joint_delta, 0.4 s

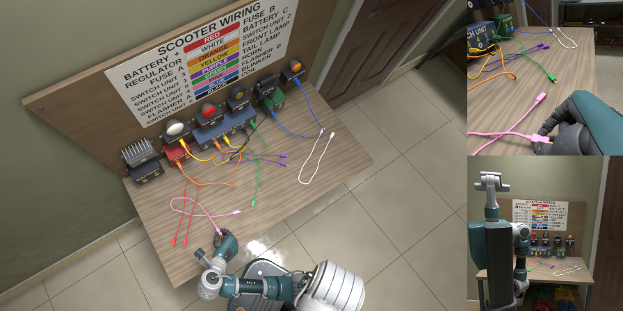R joints -8 -2 -27 112 -60 -112 140, 380 -162 29, 55 -31 -78, -50 -87 -1, 0, tips 14 36 125, 16 56 126, 6 45 62, -10 43 56, -22 42 51. Torso joints 740. Base. Camera 289 -116 1127, 17 -29 -94, -87 -49 0

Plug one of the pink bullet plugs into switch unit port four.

R511516483471531488536501t504529488i506472486m500500500r500500500l500500500 B500500500
